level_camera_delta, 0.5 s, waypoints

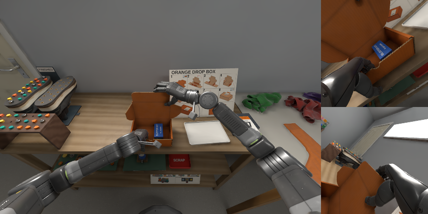R 2 383 470, -60 70 39, -64 -71 28, 68, tips 16 5 124, 21 90 125, 4 88 125, -12 89 122, -27 89 109. L -85 593 342, 4 100 4, -7 4 -100, 48, tips 16 -14 125, 21 -78 126, 4 -76 125, -12 -78 122, -28 -80 109. Base. Head 0 42. Camera 1409, 0 69 73, 100 0 0

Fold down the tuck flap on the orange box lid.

R500510491546500499499t498500500i501498500m500500500r500500500l500502500 L499515496495500501504t499498500i500498500m499492504r500500500l500500500 B500500500
